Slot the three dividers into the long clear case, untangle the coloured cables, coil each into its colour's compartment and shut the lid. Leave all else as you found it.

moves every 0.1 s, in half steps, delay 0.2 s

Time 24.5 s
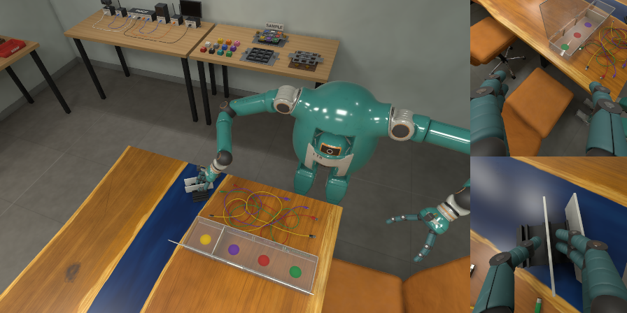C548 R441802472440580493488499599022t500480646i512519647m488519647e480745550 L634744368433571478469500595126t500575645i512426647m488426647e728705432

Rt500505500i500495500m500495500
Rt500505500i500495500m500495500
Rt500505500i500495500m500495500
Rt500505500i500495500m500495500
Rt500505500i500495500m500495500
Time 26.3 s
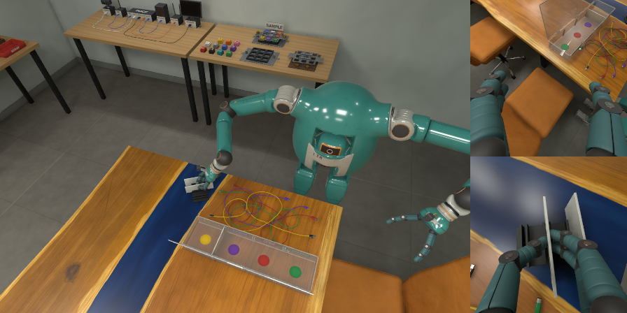C548 R441802472440580494488498599000t500493644i512507646m488508646e479745549 L634744368433571478469500595126t500575645i512426647m488426647e728705432

R500458500e491486494
R500450500
R500454500
R500470500
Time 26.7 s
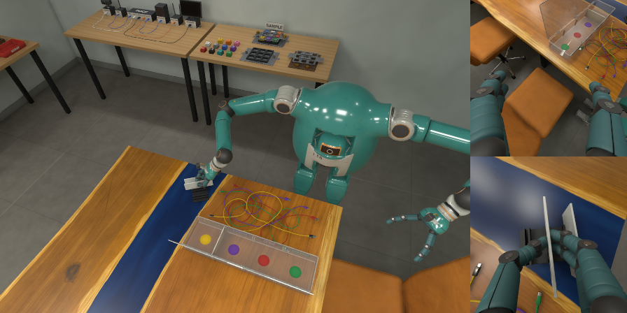C548 R441793471440580497488495599000t500493644i512507646m488508646e477742548 L634745368433571478469500595126t500575645i512426647m488426647e728705432

hold
R499500501
hold
R500496500
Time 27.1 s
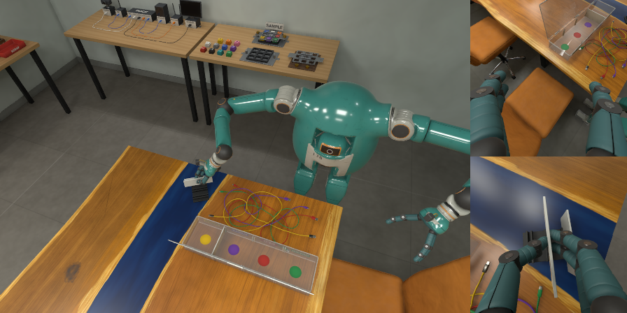C548 R441789471440580497488495599000t500493644i512507646m488508646e476740548 L634745368433571478469500595126t500575645i512426647m488426647e728705432

R501476499
R507454490501498501500
R525452463501488501500
R543464436501478501500
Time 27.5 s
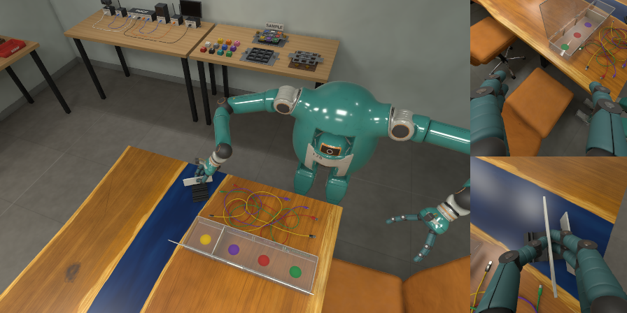C548 R441784471439579497487494599000t500493644i512507646m488508646e475737548 L634744368433571478469500595126t500575645i512426647m488426647e728705432

R555480420503472500500e481490439
R560492413503470500500e485500435
R561498411500470500500
R562500413500470500500
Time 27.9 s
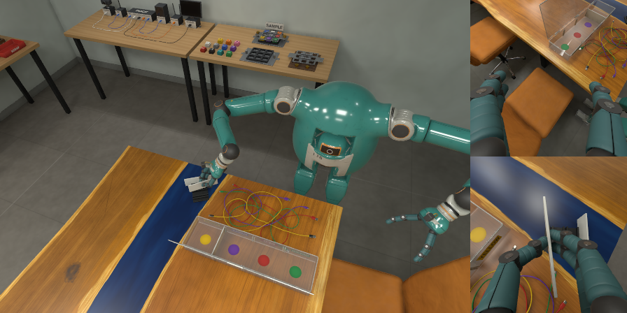C548 R452779454440579486469492595000t500493644i512507646m488508646e472736535 L634744368433571478469500595126t500575645i512426647m488426647e728705432

R561500414500470500500e500516428
R560500413500470500500e499504426
R561500411501470501500
R560500413501470501500
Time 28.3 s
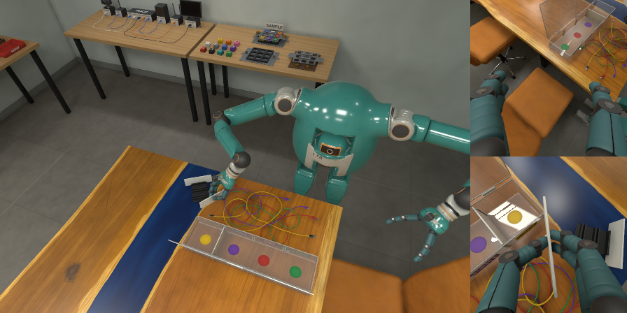C548 R466779434444579474448492585000t500493644i512507646m488508646e472740519 L634745368433571478469500595126t500575645i512426647m488426647e728705432

R560500413500470500500
R560500413500470500500
R561500411500470500500t500527483i500477487
R561500411501470501500
